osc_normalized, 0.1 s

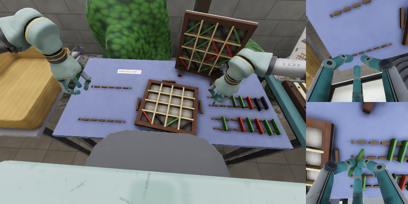R 482 -284 71, 13 -5 -99, -44 -90 -1, 2, tips 0 -12 145, 5 5 145, -5 6 144. L 414 327 176, 0 0 -100, 21 -98 0, 21, tips 0 18 147, 17 -9 147, -16 -9 147. Base. Camera 95 5 599, 54 4 -84, 7 -100 0

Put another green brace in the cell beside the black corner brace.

[-0.063, 0.118, 0.001, 0.003, 0.000, -0.105, 0.65, 0.000, 0.000, 0.000, 0.000, 0.000, 0.000, 0.000, 0.000, 0.000, 0.000, 0.002, -0.001, 0.000, 0.000, 0.000, 0.71, 0.000, 0.000, 0.000, 0.000, 0.000, 0.000, 0.000, 0.000, 0.000, 0.000, 0.000, 0.000]
